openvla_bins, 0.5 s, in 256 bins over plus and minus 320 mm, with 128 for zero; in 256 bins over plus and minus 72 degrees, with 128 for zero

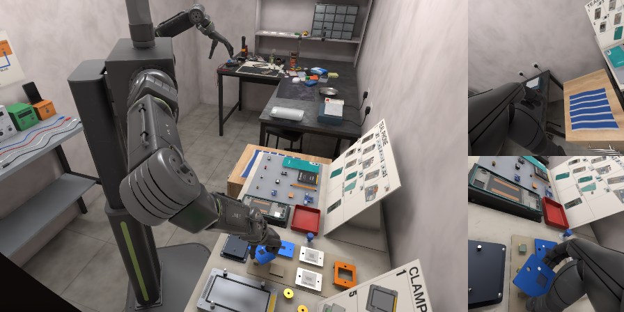R 83 280 812, -10 85 51, 83 -21 52, 51, tips 13 6 104, 20 70 105, 5 70 105, -8 35 52, -18 34 47. L -61 -459 1278, -1 83 56, -98 10 -17, 81, tips 13 10 103, 18 -89 104, 3 -90 105, -11 -90 102, -24 -88 86. Base. Camera 742, 1 -82 -57

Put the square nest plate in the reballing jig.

120 124 132 128 156 145 116 128 128 128 128 128 128 128 128 128 128 128 128 128 128 128 128 128 128 128 128 128 255 128 128 128 128 128 128 128 128 128 128 128 128 128 128 128 128 128 128
